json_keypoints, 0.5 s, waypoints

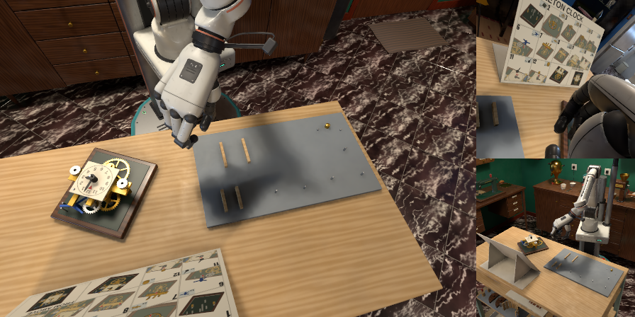R 543 -168 150, 4 -8 -100, 46 -88 9, 9, tips 24 45 155, 25 88 157, 9 62 105, -14 57 94, -30 56 85. Base. Camera 870 -300 661, -38 30 -87, 55 83 5
{"arm": {"points": [538.7, -158.8, 269.8, 536.6, -155.8, 149.0, 549.8, -181.0, 151.5], "thumb": [24.4, 45.2, 155.0], "index": [24.8, 88.4, 156.8], "middle": [8.9, 61.7, 105.3], "ring": [-14.0, 57.1, 93.8], "little": [-30.1, 55.5, 84.8]}, "base": [0.0, 0.0, 0.000]}

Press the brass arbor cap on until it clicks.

{"arm": {"points": [584.5, 34.9, 254.0, 581.0, 38.8, 133.2, 602.3, 19.9, 135.4], "thumb": [24.5, 45.0, 155.1], "index": [24.9, 88.5, 156.5], "middle": [8.6, 61.4, 105.4], "ring": [-14.1, 56.7, 93.5], "little": [-29.6, 55.6, 84.8]}}
